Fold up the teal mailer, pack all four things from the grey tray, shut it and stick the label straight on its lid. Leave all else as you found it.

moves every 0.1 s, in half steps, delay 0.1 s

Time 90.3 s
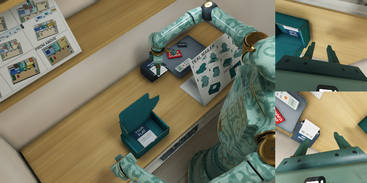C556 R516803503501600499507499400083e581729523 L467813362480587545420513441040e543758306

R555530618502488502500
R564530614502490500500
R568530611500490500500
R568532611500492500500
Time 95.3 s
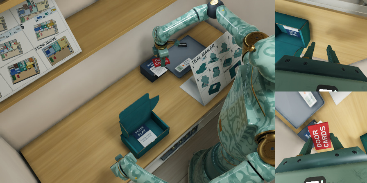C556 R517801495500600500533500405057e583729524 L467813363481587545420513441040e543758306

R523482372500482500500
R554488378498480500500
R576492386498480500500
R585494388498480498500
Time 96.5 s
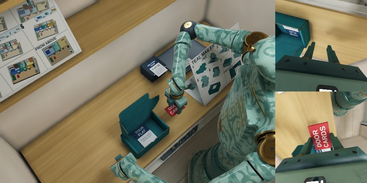C556 R530807423501600500563500422057e549738490 L467813362480587545420513441040e543758306

R397536416
R383534430498498502500
R373530442498498502500
R381528451
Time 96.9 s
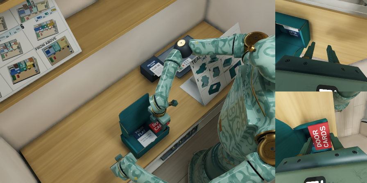C556 R506814407502600500565499424057e542744467 L467813362480587545420512441040e543758306

R423516472
R472506491
hold
R499500504
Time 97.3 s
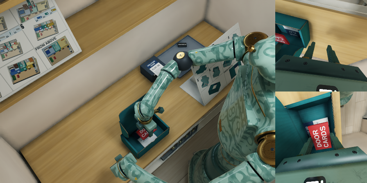C556 R497816403501600500565499424057e542745457 L467813362480587545420513441040e543758306

hold
R498506500
R498536502
R497568507
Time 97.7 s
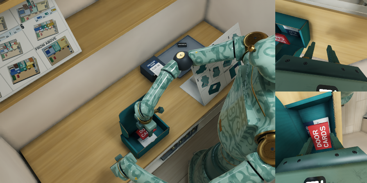C556 R496819403501600500565499424057e542747456 L467813362480587545420513441040e543758306

R497584505
R498582502
R502564500
R502540500500500502509
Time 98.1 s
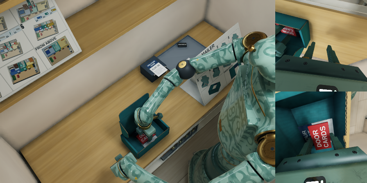C556 R496836404501600500565499424057e546756449 L467813362480587545420513441040e543758306

R500518500
hold
hold
R500492502
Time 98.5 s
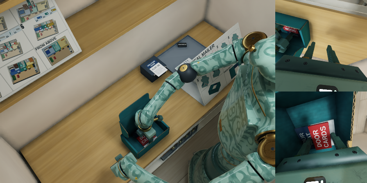C556 R496838404500600500565500424066e547757448 L467813362480587545420513441040e543758306

R500446500
R504396501e473444554
R523378512e473432574
R548392526500498498503e484438586
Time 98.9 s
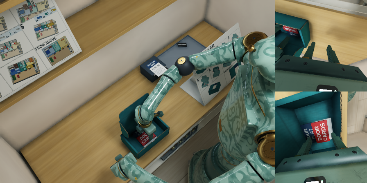C556 R499818405500600500565500424067e543747458 L467813362481587545420513441040e543758306

R579432542
R606470555
R618488567
R614488574502500498503
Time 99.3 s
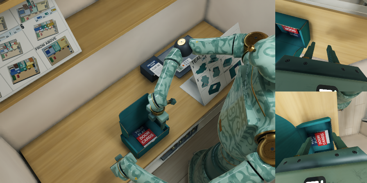C556 R517812415499600499566500425069e545741480 L467813362481587545420513441040e543758306

R590480591
R561470609
R533460622499500496500
R511458626
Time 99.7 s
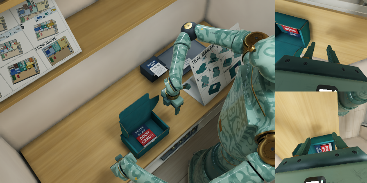C556 R530806437500600500566500425072e557736503 L467813362481587545420513441040e543758306

R489462628
R473470627
R454480623
R441492619
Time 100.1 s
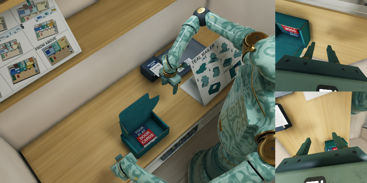C556 R523800466501600499566499425072e571731517 L467813362480587545420513441040e543758305

R441500619
R451506621
R484514623
R524524620502498502500
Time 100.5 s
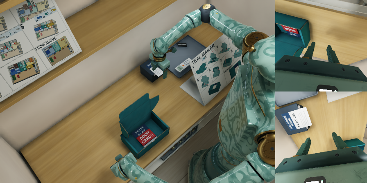C556 R516801488501600499566498425072e578731521 L467813362481587545420513441040e543758305

R563530606
R589534593
R601536583
R602538577
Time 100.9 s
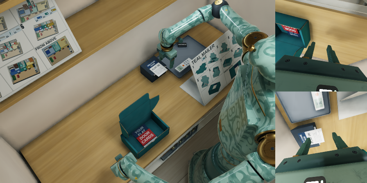C556 R535809511500600500567500425072e597730529 L467813363480587545420513441040e543758306

R601544575
R597554571
R585572563
R569584552
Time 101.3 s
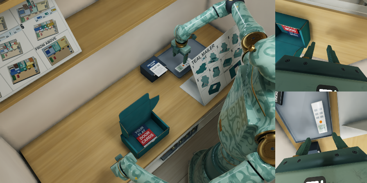C556 R554823525501600500567500425072e612727531 L467813362480587545420513441040e543758306

R540558531
R514522512
hold
hold
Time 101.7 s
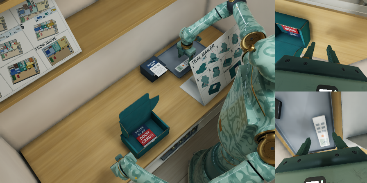C556 R557828528501600500567500425072e613728531 L467813362480587545420513441040e543758306

R500498498
hold
R500498498
hold
R500498498
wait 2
